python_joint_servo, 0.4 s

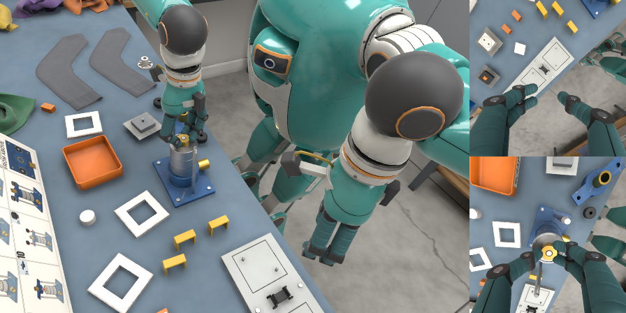R joints 109 21 -74 92 93 -90 -111, 388 102 140, 0 -1 -100, -91 -42 0, 14, tips 0 -16 144, 12 15 146, -12 14 145. L joints 6 93 36 120 -75 110 -100, 315 424 242, 0 0 -100, -72 -70 1, 30, tips 0 24 145, 12 -24 147, -12 -24 147. Torso joints 448. Base. Camera 560 542 629, -38 -55 -75, -88 45 12
right.servo_j([1.900, 0.367, -1.296, 1.606, 1.619, -1.566, -1.940])
right.gripper.move(0.014)
right.move_thumb(0.000, -0.016, 0.144)
right.move_index(0.012, 0.015, 0.146)
right.move_middle(-0.012, 0.014, 0.145)
left.servo_j([0.105, 1.617, 0.623, 2.097, -1.302, 1.922, -1.745])
left.gripper.move(0.030)
left.move_thumb(0.000, 0.024, 0.145)
left.move_index(0.012, -0.024, 0.147)
left.move_middle(-0.012, -0.024, 0.147)
torso.move(0.448)
base.move(0.000, 0.000, 0.000)

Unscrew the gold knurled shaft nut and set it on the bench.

right.servo_j([1.891, 0.363, -1.284, 1.610, 1.609, -1.577, -2.755])
right.gripper.move(0.000)
right.move_thumb(0.000, -0.012, 0.142)
right.move_index(0.012, 0.012, 0.145)
right.move_middle(-0.012, 0.012, 0.145)
left.servo_j([0.104, 1.617, 0.621, 2.098, -1.303, 1.921, -1.745])
left.gripper.move(0.031)
left.move_thumb(0.000, 0.025, 0.145)
left.move_index(0.012, -0.024, 0.146)
left.move_middle(-0.012, -0.024, 0.146)
